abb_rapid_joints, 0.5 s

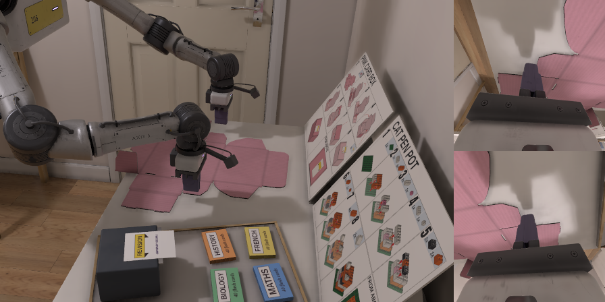R joints 40 38 -46 82 53 -92 33, 554 -311 843, 0 0 -100, -7 -100 0, 0. L joints 52 12 -62 69 49 -92 44, 579 59 843, -1 0 -100, -7 -100 0, 0. Torso joints 470. Base. Camera 728 -1199 1473, -9 86 -51, 99 12 3
T_ROB_R: MoveAbsJ [40.3,38.1,-46.4,82.4,52.7,-91.7,33.0], vmax, fine, tool0;
T_ROB_R: g_MoveTo 0.0;
T_ROB_L: MoveAbsJ [51.9,11.6,-62.3,68.9,49.3,-91.7,43.6], vmax, fine, tool0;
T_ROB_L: g_MoveTo 0.0;
Set_torso [469.8];
Set_base [0.0,0.0,0.0];

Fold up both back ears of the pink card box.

T_ROB_R: MoveAbsJ [39.3,36.9,-47.1,80.2,51.4,-89.2,31.9], vmax, fine, tool0;
T_ROB_R: g_MoveTo 0.4;
T_ROB_L: MoveAbsJ [50.2,11.5,-62.8,68.0,47.8,-89.1,43.7], vmax, fine, tool0;
T_ROB_L: g_MoveTo 0.2;
